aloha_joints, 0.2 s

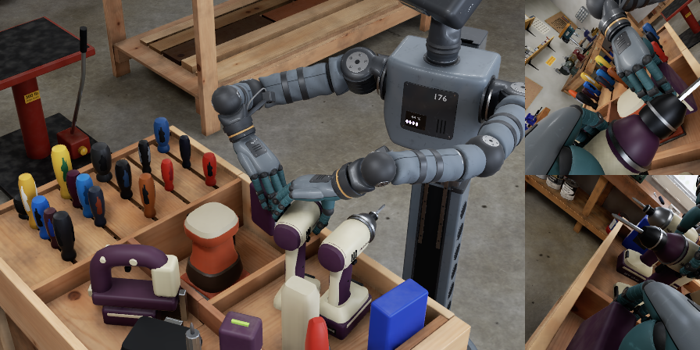R joints 54 63 -28 97 102 -92 -38, 423 -254 1068, -1 1 -100, 38 92 1, 71, tips 19 5 126, 21 91 127, 4 90 125, -13 88 122, -28 90 109. L joints 96 2 -75 40 119 -68 -59, 548 -115 1134, 14 -24 -96, 4 97 -23, 55, tips 18 -12 124, 21 -81 126, 4 -83 126, -13 -84 122, -27 -86 110. Torso joints 766. Camera 1693 415 2169, -71 -38 -59, -46 89 -2
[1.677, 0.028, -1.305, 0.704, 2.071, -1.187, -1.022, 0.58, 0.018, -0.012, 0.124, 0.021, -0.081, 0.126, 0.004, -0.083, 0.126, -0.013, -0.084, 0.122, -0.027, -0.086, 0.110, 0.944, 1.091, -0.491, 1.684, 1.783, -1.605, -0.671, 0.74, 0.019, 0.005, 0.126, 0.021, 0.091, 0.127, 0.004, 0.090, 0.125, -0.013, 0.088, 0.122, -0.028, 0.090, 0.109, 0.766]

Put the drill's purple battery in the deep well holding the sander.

[1.678, 0.027, -1.306, 0.702, 2.071, -1.190, -1.021, 0.78, 0.016, 0.002, 0.124, 0.021, -0.094, 0.125, 0.004, -0.094, 0.125, -0.013, -0.096, 0.122, -0.027, -0.097, 0.106, 0.832, 1.131, -0.477, 1.741, 1.778, -1.518, -0.698, 0.58, 0.018, 0.033, 0.124, 0.021, 0.078, 0.127, 0.003, 0.077, 0.123, -0.013, 0.082, 0.121, -0.028, 0.090, 0.109, 0.766]
